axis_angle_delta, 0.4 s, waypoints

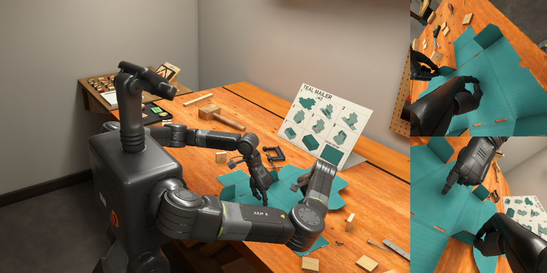R 624 -90 64, 27 -6 -96, 21 98 0, 0, tips 14 42 124, 16 53 125, 6 44 71, -10 40 63, -21 39 57. L 502 70 35, 10 35 -93, -21 92 32, 0, tips 33 -78 94, 29 -112 121, 6 -40 64, -10 -38 58, -22 -38 54. Base. Camera -318 -867 934, 47 75 -46, 85 -53 0

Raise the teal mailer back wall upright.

right position: -2.4 0.4 0.5; rotation: -0.18 -0.98 0.02 18.6; gripper: 0.0; thumb: 0.6 3.5 -2.0; index: 0.8 -3.3 -2.1; middle: 0.0 0.0 -0.4; ring: 0.0 0.0 -0.4; little: 0.0 0.1 -0.3
left position: -0.1 0.1 -0.6; rotation: 0.99 0.12 0.10 1.5; thumb: 0.0 -0.1 0.0; index: 0.0 -0.4 -0.2; middle: 0.0 0.0 0.0; ring: 0.0 0.1 0.1; little: 0.0 0.0 0.0
base: 0.0 0.0 0.0
